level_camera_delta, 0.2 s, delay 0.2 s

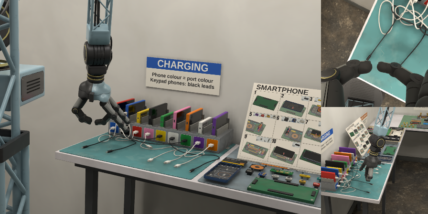R -230 399 1615, -7 96 28, 100 8 -4, 9, tips 0 -17 158, 30 124 158, 0 15 160, -30 124 157. Camera 495, 1 20 98, 100 -5 0

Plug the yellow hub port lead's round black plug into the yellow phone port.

R483527500466554497501t500500500i500501499m500500500r500500501
